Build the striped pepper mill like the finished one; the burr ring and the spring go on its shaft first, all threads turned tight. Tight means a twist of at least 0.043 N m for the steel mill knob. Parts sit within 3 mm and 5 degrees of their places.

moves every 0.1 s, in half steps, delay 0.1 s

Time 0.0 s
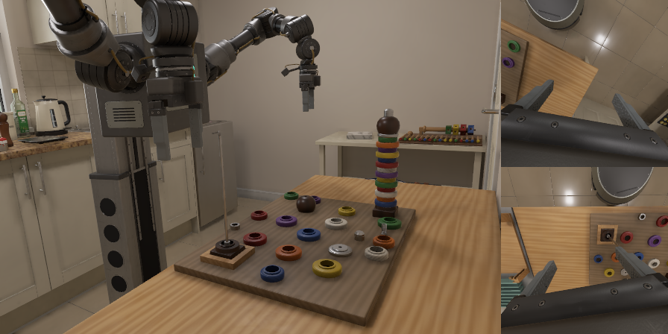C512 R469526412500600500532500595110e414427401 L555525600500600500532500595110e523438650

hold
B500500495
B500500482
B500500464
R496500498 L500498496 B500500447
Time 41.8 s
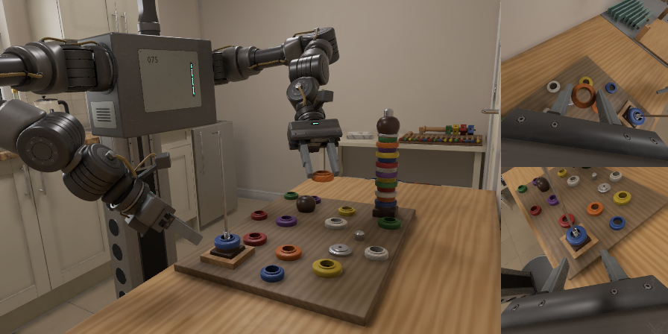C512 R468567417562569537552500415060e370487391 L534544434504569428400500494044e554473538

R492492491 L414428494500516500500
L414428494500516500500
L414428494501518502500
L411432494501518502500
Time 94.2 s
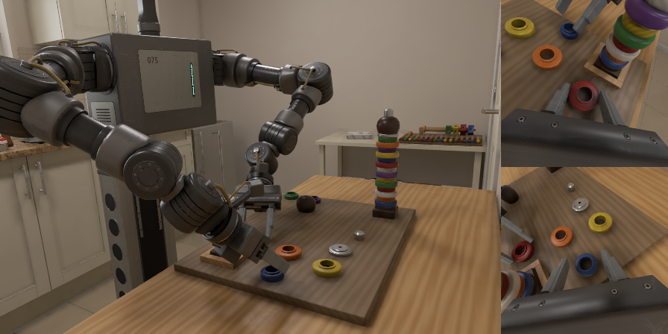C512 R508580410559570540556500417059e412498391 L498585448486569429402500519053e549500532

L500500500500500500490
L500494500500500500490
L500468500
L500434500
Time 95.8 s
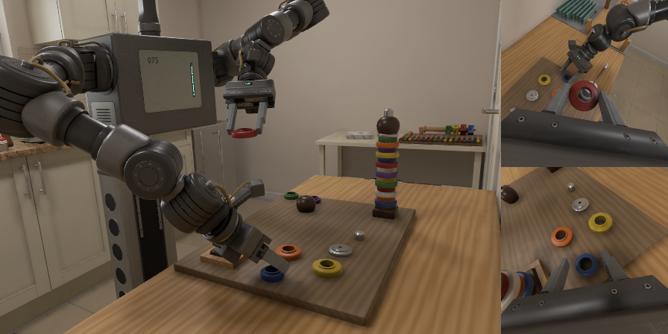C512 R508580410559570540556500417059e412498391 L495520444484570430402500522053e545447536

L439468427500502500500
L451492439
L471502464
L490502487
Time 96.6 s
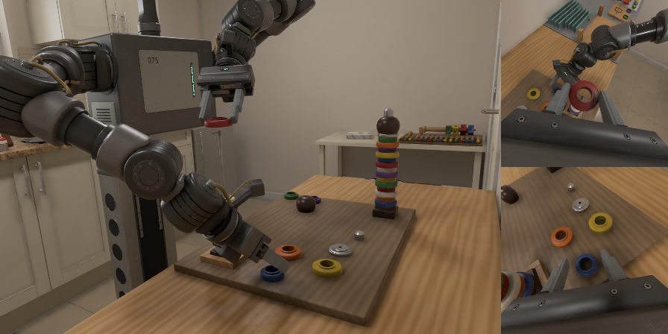C512 R508580410559570540556500417059e412498391 L484515431484570430403500523053e533443523

R499522503500498500500 L500566500
R500526504 L501598502e513566475
R502520503 L503604501e510570475
R501512502 L500606500e509574476
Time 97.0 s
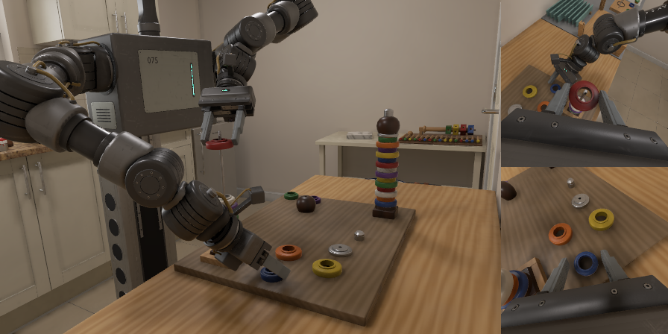C512 R508584410559570541557500418059e413500392 L484528430484570430403500523053e534450521

R499506503500498500460 L498604501e507580477
R500500500500500500460 L498588501e507570484
R500500500500502500460 L501570502e505556490
R500498500500502500460 L501546502
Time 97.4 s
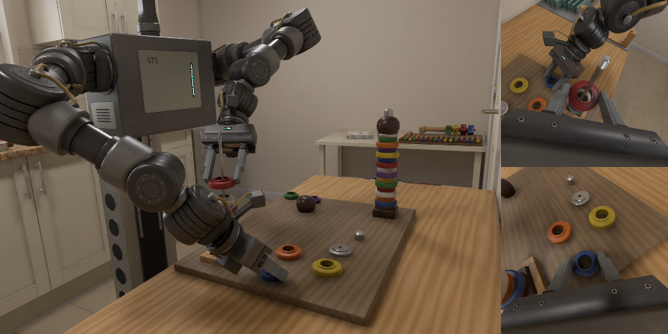C512 R508585411559570541557500418045e414501392 L484547430484570430403500523053e536465516

R499498503500500500490 L501528502
R500498500499500498490 L499514503
R500494500499500498490 L500504500500500500517
R500472500
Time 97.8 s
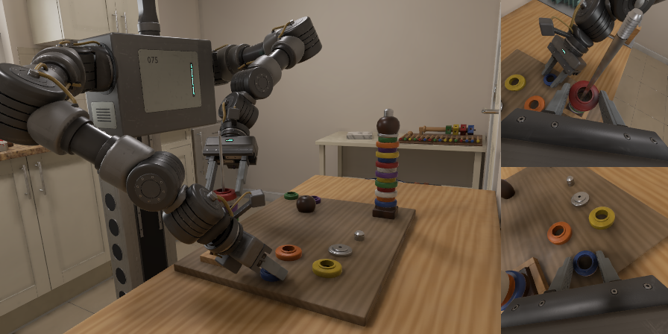C512 R508585411559569541556500417044e414501392 L484552431484569430403500523053e536470515

R498442501
R496414505501502502500
R494400509e474434488
R492406510
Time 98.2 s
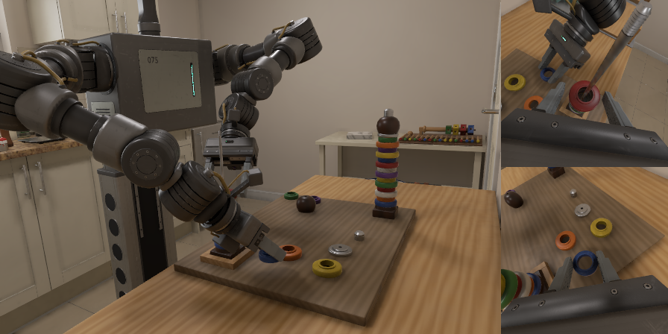C512 R508573411560569540556500417044e410495391 L484553430484570430403500523070e536471515

R491426508500500500500
R496458505
hold
hold
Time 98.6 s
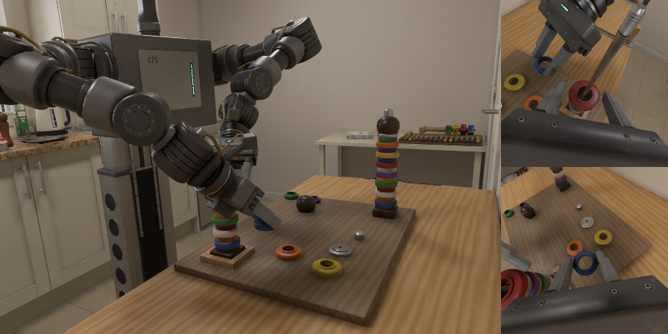C512 R506560412560570540555500417044e406486389 L484552431484570430403500523070e536471515

hold
hold
R494468506 L510490531
R490434511500502500500 L523484564500500500490
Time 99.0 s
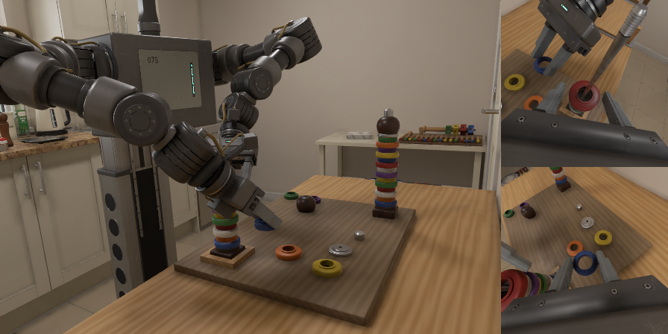C512 R506560412560570540555500417044e406486389 L484552431484570430403500523070e536471515

R488402515 L541488590
R485390518 L555502600e564492578
R485382518500502500500 L566516603e569504589
R483384518 L572524597500498500500e569518596
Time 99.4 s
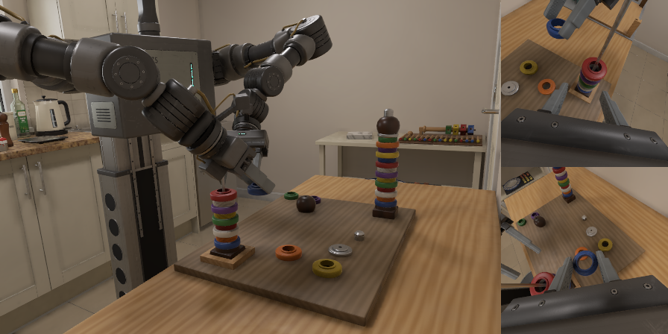C512 R504541415560569539554500416044e401478389 L492551448484569430403500523060e546468526

R475386525 L572528594e567528604
R464396534 L571530592e559532611
R448416553500502500500e450460507 L571528592e550536619
R435442566e443472507 L571530592501498502500e547552638
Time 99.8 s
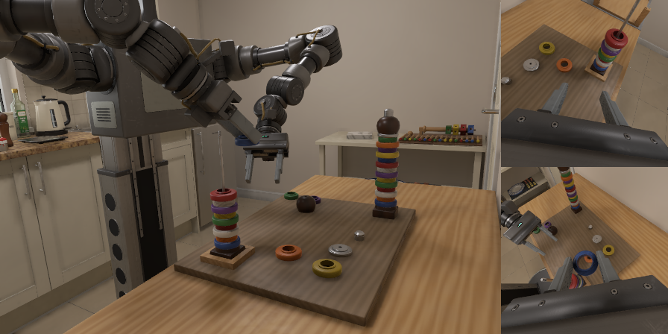C512 R498520420561569538553500415044e394467389 L507556466485569430402500522060e559472546

R435470566 L573528591
R443492556 L572532594500498500500
R466502533 L574530593e516544648
R487502513 L573530591500498500500e504540643
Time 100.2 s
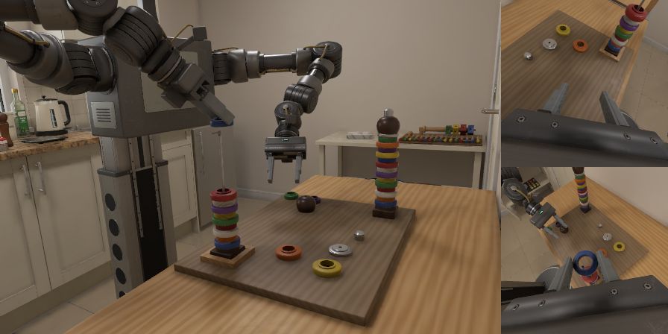C512 R486514432561569538553499415044e383463390 L521562485485569430402500521060e567481573

L574530593
L573532591e483526625
L570540591500498500500e476530618
L565548582e475530600
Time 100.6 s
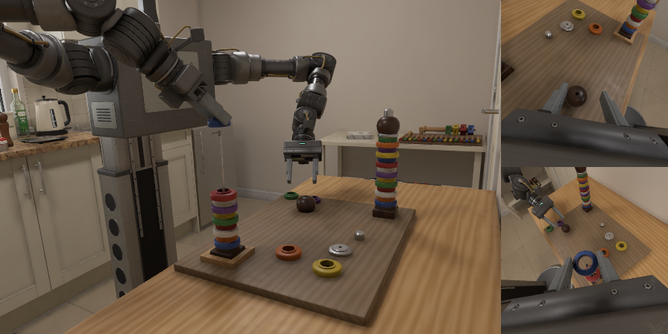C512 R486515433561569538553500415044e382464390 L535568503486569429402500520060e566488600

L547554560e480530559
L525554534e490526522
L510540513
R499502498 L505522504
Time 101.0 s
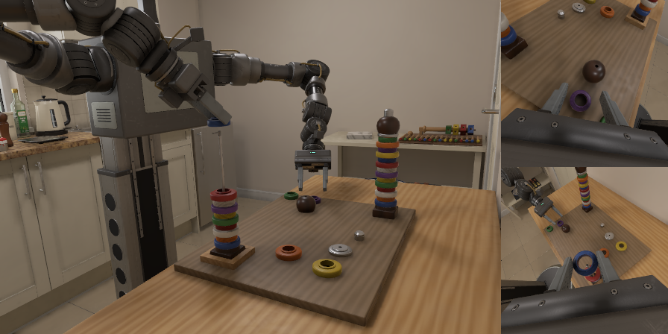C512 R486515433561569538553500415044e382464390 L543578514486569429402500519060e562494614

L502506499
hold
hold
hold
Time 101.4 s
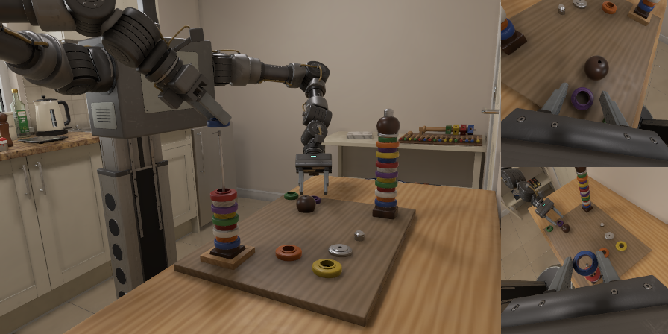C512 R486515433561569538553500415044e382464390 L544580514486569429402500519060e562495614

hold
R500530500
R500560500
R500588500
R499594498e510540494 L500500500
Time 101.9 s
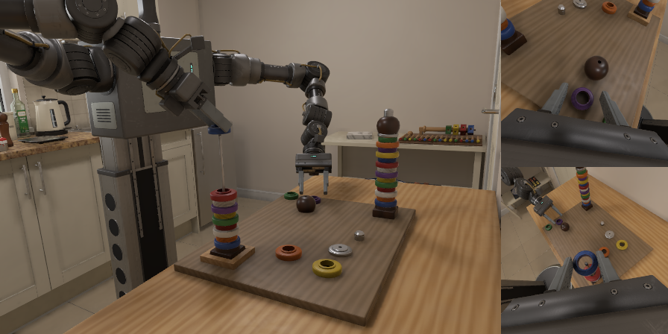C512 R486520433561570538553500415044e383467390 L544580514486569429402500519060e562495614

R499600498
R500596500
R500582500
R498564501
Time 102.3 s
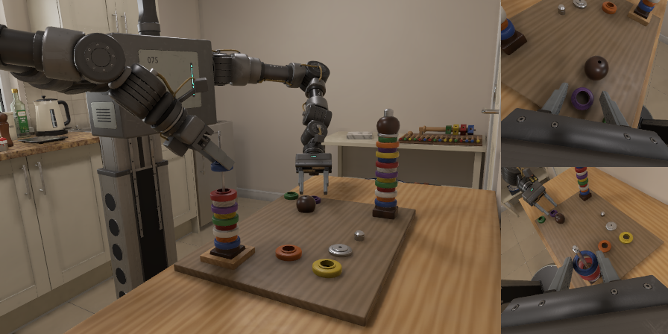C512 R486539433561569538553500415044e385475388 L544580514486569429402500519060e562495614

R497542499
R498526501
R500510500
R500504500500500500516
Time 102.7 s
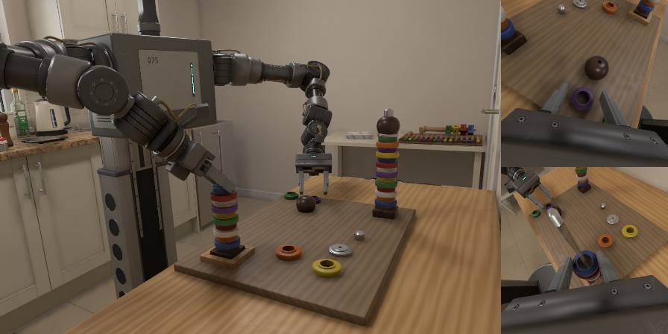C512 R486549433561569538553500415044e386481388 L544580514486569429402500519060e562495614

hold
hold
R501500502
hold
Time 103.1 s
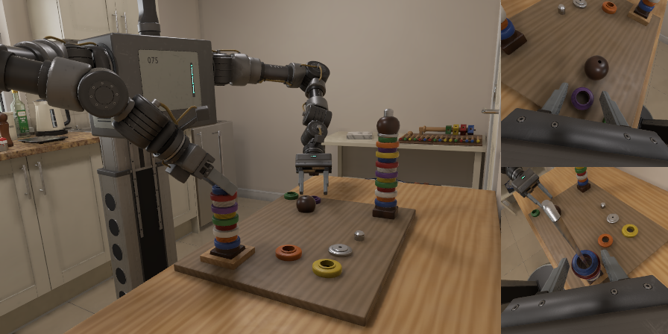C512 R486549433561569538553500415060e386481388 L544580514486569429402500519060e562495614

hold
hold
hold
R476486480
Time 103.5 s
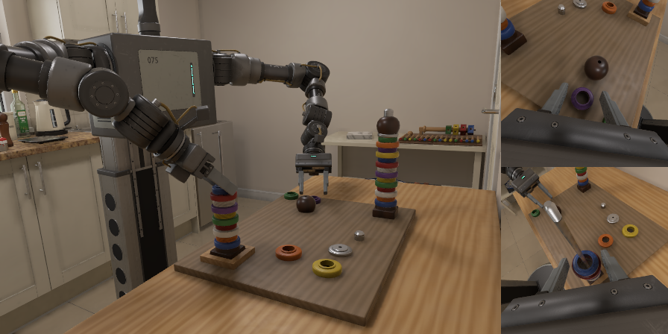C512 R486549433561569538553500415060e386481388 L544580514486569429402500519060e562495614

R456474455500500500510
R459468422
R486474405e471480506
R534500413499498503500
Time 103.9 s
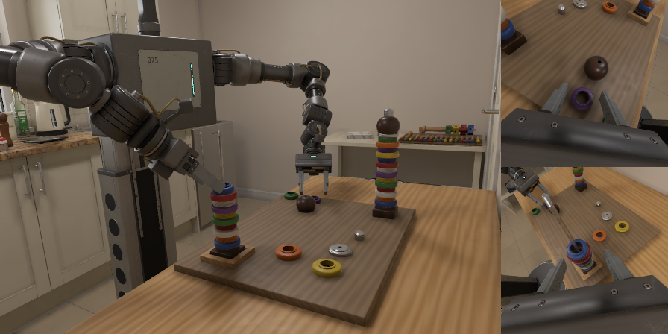C512 R479545423562569538553500415070e377480389 L544580514486569429402500519060e562495614

R575530435
R599556467500498500500
R603566488500498500500
R602570501
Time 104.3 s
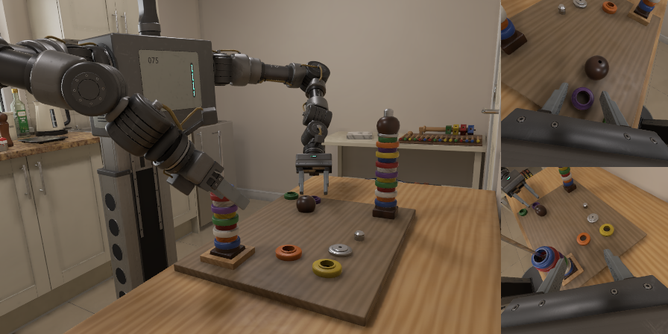C512 R493551411560569539554500416070e388480388 L544580514486569429402500519060e562495614

R601572504
R600574506499500498500
R603574507499498498500
R602572505
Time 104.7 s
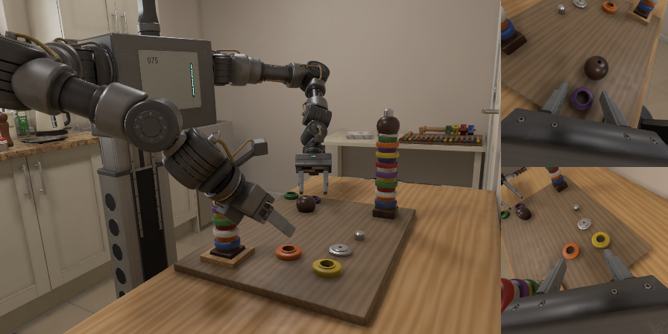C512 R513565412560570540555500417070e410488390 L544580514486569429402500519060e562495614

R599570505
R583560505
R564546505
R540530504
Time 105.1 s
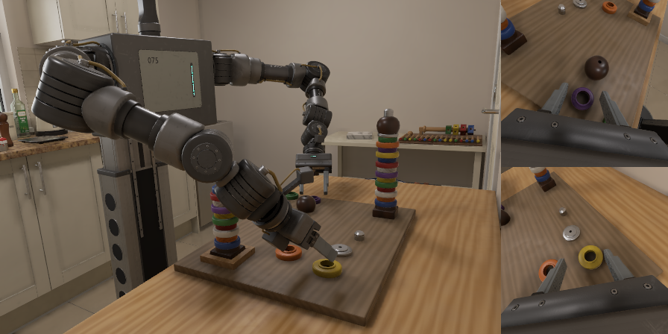C512 R531577412559569541556500417070e431498398 L544580514486569429402500519060e562495614

R520516502
hold
R503500501500498500500
R500500500
